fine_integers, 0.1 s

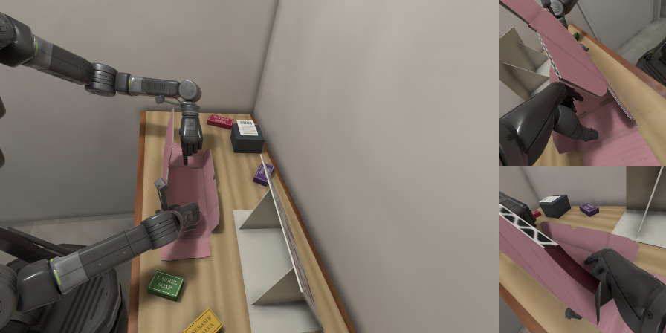R 493 83 33, -40 61 -69, 89 44 -13, 70, tips 15 -13 122, 15 101 125, 6 44 74, -10 40 66, -21 39 60. L 478 313 65, 0 0 -100, -20 98 0, 47, tips 18 -5 126, 15 -90 127, 6 -44 74, -10 -41 66, -21 -39 60. Base. Camera 576 -461 716, 14 75 -65, 98 -2 19
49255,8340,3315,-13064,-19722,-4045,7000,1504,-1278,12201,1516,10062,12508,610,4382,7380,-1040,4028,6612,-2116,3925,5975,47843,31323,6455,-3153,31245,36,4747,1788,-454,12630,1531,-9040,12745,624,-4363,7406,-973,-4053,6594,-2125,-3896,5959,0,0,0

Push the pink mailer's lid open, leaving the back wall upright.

48629,8281,1333,-13490,-19344,-3082,5501,1827,-792,12307,306,8942,12483,609,4376,7378,-940,3928,6612,-2079,3926,5968,48473,31428,13047,-5108,31325,-255,5915,1588,446,12430,1531,-9840,12545,624,-4386,7382,-984,-4065,6568,-2084,-3892,6000,4,22,3
